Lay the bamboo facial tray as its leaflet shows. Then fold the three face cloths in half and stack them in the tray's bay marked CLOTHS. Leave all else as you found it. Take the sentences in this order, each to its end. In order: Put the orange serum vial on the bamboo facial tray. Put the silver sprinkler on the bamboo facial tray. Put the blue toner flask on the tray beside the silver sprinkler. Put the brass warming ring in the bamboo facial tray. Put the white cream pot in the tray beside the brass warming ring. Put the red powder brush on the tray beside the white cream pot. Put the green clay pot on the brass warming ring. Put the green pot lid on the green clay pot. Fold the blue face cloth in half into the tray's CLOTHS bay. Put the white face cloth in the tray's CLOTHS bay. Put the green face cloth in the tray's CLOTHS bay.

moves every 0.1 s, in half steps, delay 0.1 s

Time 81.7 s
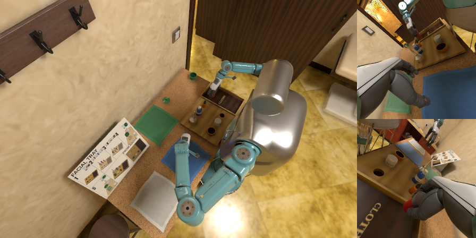C562 R573780451499600500433500426027t515524624i521566625m503566625e659730466 L516765347500600500485500401070t515496625i521411626m504410625e516697255

R533502421498492498500
R531502421498492500500
R531502421500492500500
R533504421500494500500
R530512433498496500500e520516473
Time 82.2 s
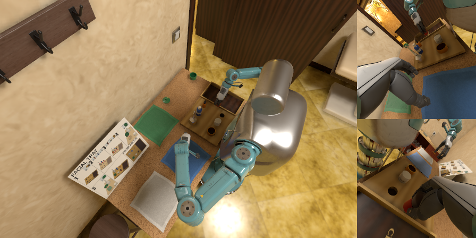C562 R581780432500600500438500421027t515524624i521566625m503566625e664730464 L516764347500600500485500401070t515496625i521411626m504410625e516697255

R527520446498496500500
R522526462
R517528475
R511526486
R504520493
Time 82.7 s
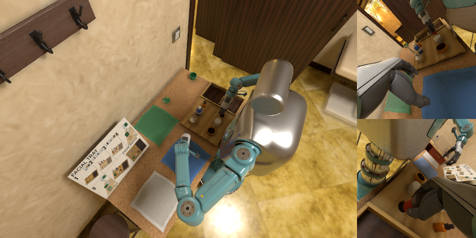C562 R588786419500600500441500420027t515524624i521566625m503566625e668734457 L516764347500600500485500401070t515496625i521411626m504410625e516697255

hold
R500502500
hold
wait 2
R500502500
hold
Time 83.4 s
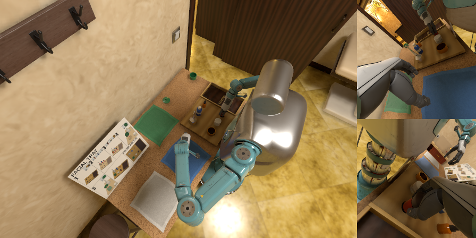C562 R588788418500600500441500420027t515524624i521566625m503566625e669735456 L516764347500600500485500401070t515496625i521411626m504410625e516697255

R500504500
R500504500
R500506500t500513497m501495498
R500508500
R500510500
